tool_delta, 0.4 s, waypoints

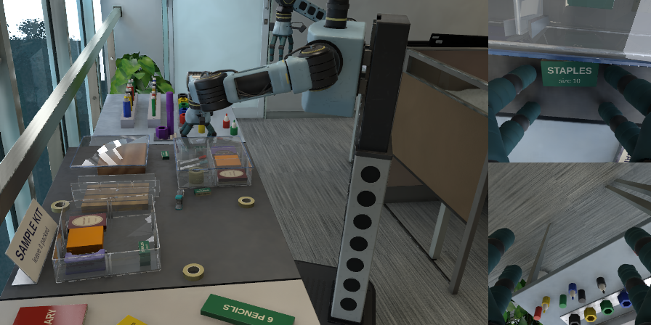R 160 390 1832, 0 100 0, -41 0 -91, 90, tips 19 -53 131, 19 53 131, -19 53 131, -19 -53 131. L -135 633 1497, 0 100 0, -97 0 -25, 55, tips 19 36 132, 19 -35 131, -19 -35 131, -19 35 131. Base. Camera 1451, 2 42 91, 100 -4 0

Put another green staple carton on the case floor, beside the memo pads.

R500500500t500500500m500500500r500499500 L500500503500500500500t500499499i500500500m500500500r500500500 B500500500
